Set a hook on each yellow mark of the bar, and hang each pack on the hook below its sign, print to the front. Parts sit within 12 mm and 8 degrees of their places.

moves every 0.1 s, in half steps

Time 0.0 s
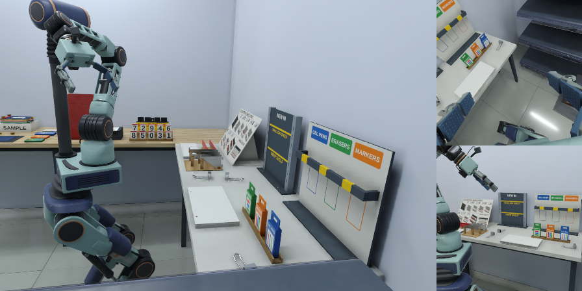C515 R404521471558571460444499417138e378491584

hold
B500499499
B500495495
B501489490
B501484484
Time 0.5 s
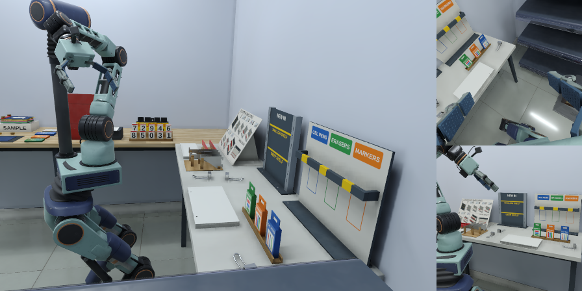C515 R405521469558571459442499418138e380492582

B501480480
B501476476
B502471472
B502468468
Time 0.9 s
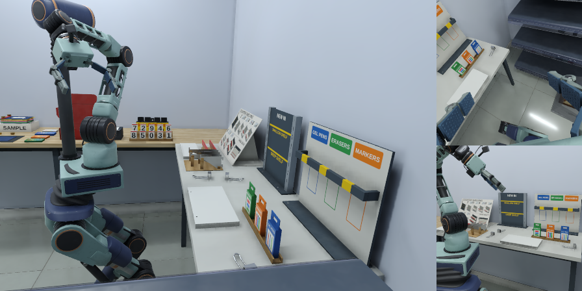C515 R407521458554571455437499423138e390492573

B501466466
B501465465
B501463464
B502463463
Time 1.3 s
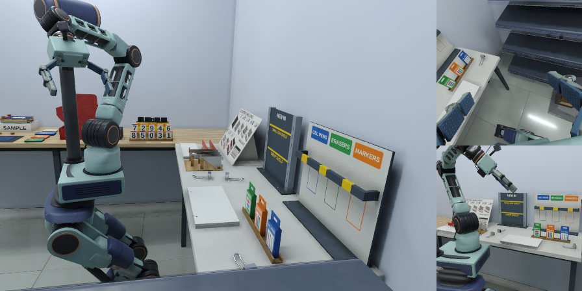C515 R408521444550571450430499429138e404491558

B502464463
B502465464
B501467468
B501469470
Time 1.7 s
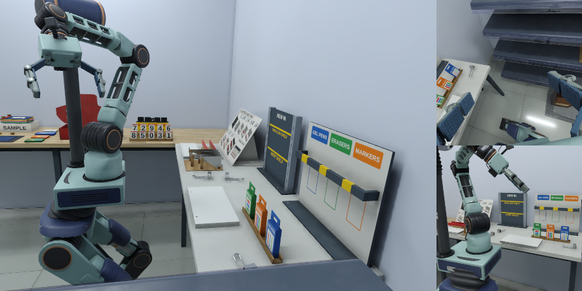C515 R407521426544571444422499438138e416491542

B501473473
B501477477
B501482481
B501486486
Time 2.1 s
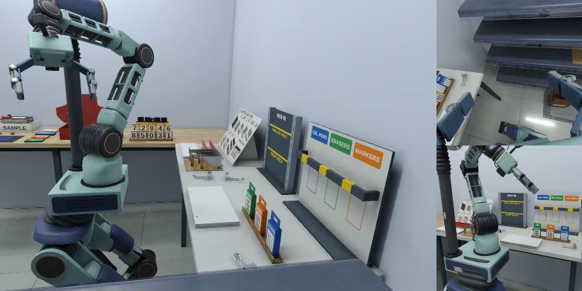C515 R406521415540571441417499444138e422491530

B501491491
hold
hold
hold
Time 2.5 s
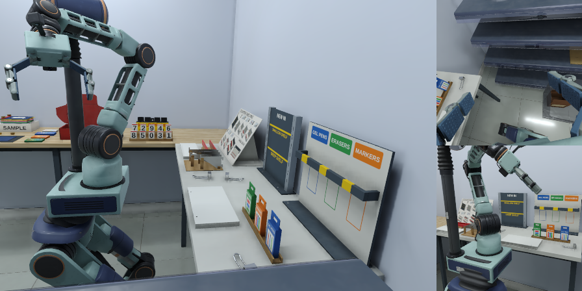C515 R405521412539571441417499445138e424491527

R515506490501490506460
R532514479503480514460
R547522471504472522460
R561528467503464528460
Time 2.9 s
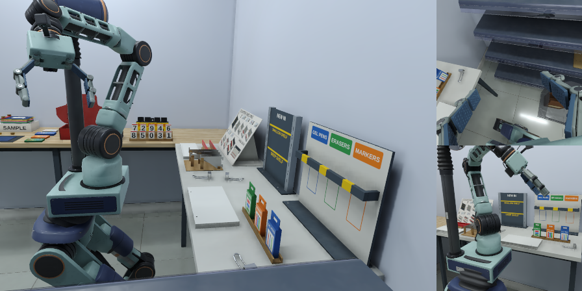C515 R411524409539575447425493435112e421489524

R575536468502456534460
R581542469500452534460
R582542473498454534469
R582542479496454535500e488482467
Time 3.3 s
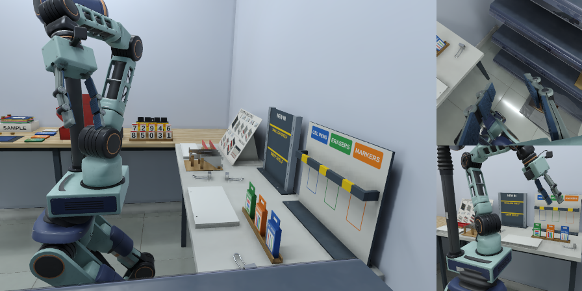C515 R428532402534585460455477414054e415484517

R585542483494452535500e491486471
R585544487491452533500e489488471
R586544491489452531500e489488473
R586544495487450532500e491488473
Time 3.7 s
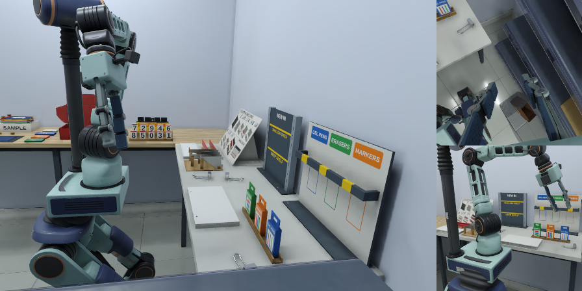C515 R447542399524591466495466406052e413481510

R586544497485450530500e493490471
R588544499483450528500e495490468
R587542503483452528500e499490468
R587544507481452526500
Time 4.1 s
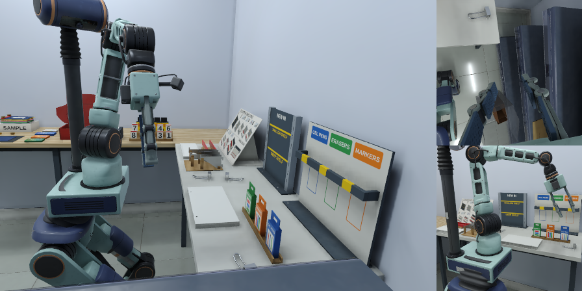C515 R465551399516591463538459417052e412478502

R587546509480450524500
R586546511480450524500
R584546511480452524500
R580546514482454522500
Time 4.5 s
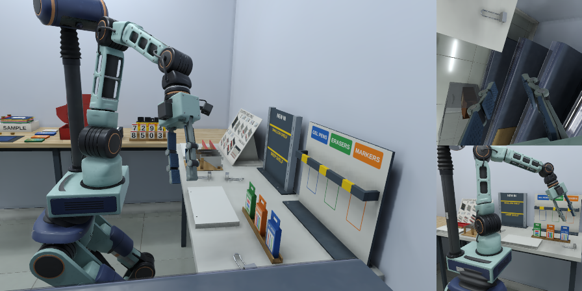C515 R484562402514588455572460443052e412476491

R568542515484460518500
R556532512487466513500e464500355
R553528510487468511500e476512348
R563540509485464514500e510524370
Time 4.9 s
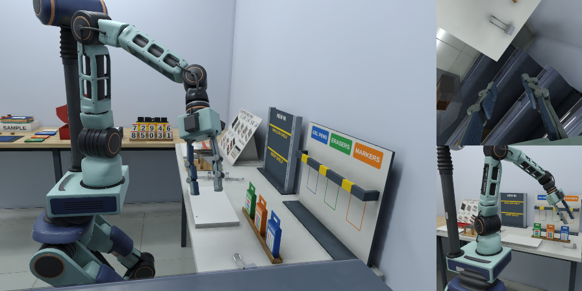C515 R497570405516585450589466470052e408476463

R572550514482458518500e542532399
R574560516478452522500e561538415
R572566514478450524500e569540430
R562568512478452524500e568542442
